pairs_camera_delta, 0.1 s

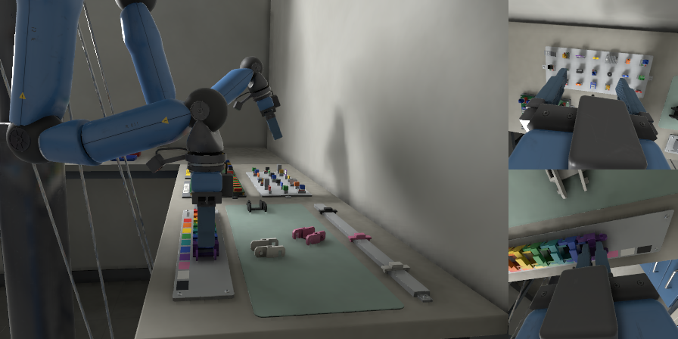R -86 121 685, -2 99 17, 15 17 -97, 12. L 72 -130 1308, 36 87 33, 7 33 -94, 94. Base. Camera 278, 2 -98 -17

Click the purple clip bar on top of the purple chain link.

R: position x=+0 y=-1 z=+0 grip=+10 | L: position x=+0 y=+0 z=+0 | base forward=+0 left=+0 turn_left=+0.0
